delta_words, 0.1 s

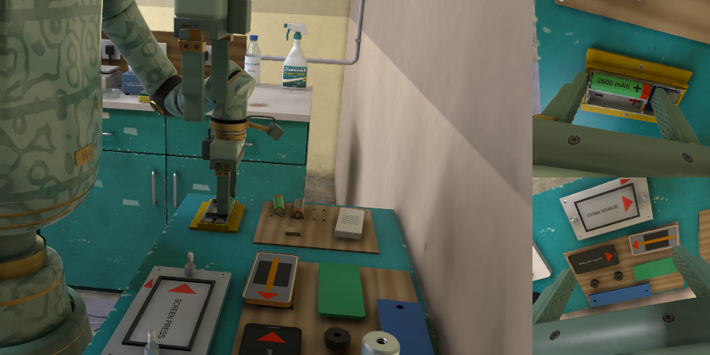R -62 128 635, 0 100 0, 15 0 99, 110. L -56 379 957, 0 100 -1, -9 -1 -100, 73. Base. Camera 406, 2 33 94, 100 -5 0

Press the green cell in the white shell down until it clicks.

R right 0 L up 5 tipaway 0 B500500500
